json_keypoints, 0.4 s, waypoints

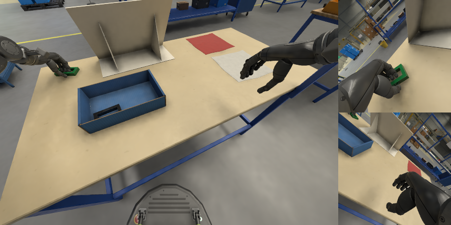R 493 -261 143, 8 4 -100, 90 43 9, 51, tips 15 14 124, 21 80 125, 4 80 125, -13 81 122, -27 83 110. L 717 534 18, 14 1 -99, -99 -5 -14, 22, tips 15 -28 124, 21 -66 126, 4 -65 125, -13 -66 121, -27 -68 110. Base. Head 0 39. Camera 212 0 375, 58 0 -82, 0 -100 0
{"right": {"points": [483.0, -265.1, 262.9, 460.6, -276.1, 140.2, 524.9, -245.5, 146.5], "thumb": [14.6, 13.6, 124.3], "index": [21.2, 79.7, 125.3], "middle": [3.6, 80.4, 125.0], "ring": [-12.5, 80.7, 121.6], "little": [-27.5, 82.9, 109.5]}, "left": {"points": [699.8, 533.0, 136.6, 695.9, 532.9, 14.8, 737.6, 535.0, 20.8], "thumb": [15.2, -28.4, 124.4], "index": [21.3, -65.8, 125.6], "middle": [4.1, -65.4, 125.2], "ring": [-12.6, -65.6, 121.3], "little": [-27.1, -67.9, 109.6]}, "base": [0.0, 0.0, 0.000], "head": [0.000, 0.682]}

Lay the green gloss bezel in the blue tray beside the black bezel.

{"right": {"points": [483.2, -265.2, 262.9, 460.5, -276.1, 140.2, 525.2, -245.3, 146.5], "thumb": [14.8, 13.4, 124.3], "index": [21.2, 80.5, 125.3], "middle": [3.6, 80.5, 125.0], "ring": [-12.5, 80.9, 121.6], "little": [-27.5, 83.0, 109.5]}, "left": {"points": [699.9, 533.4, 136.0, 701.6, 533.6, 15.0, 732.2, 535.1, 19.4], "thumb": [15.2, -33.5, 124.4], "index": [21.3, -58.8, 125.7], "middle": [4.1, -60.4, 125.2], "ring": [-12.6, -61.6, 121.3], "little": [-27.1, -61.0, 109.6]}, "base": [0.0, 0.1, 0.000]}
